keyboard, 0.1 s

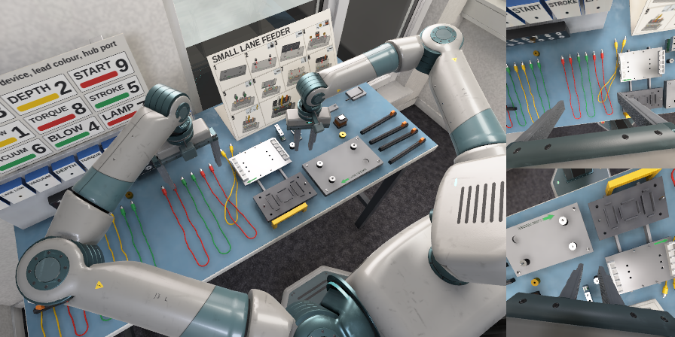R 138 838 603, 1 100 -1, -100 1 -4, 36. L -187 690 418, 0 100 0, 87 0 50, 128. Base. Camera 1775, -4 85 52, 100 4 0

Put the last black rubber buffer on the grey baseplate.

R> a5 f5 w9
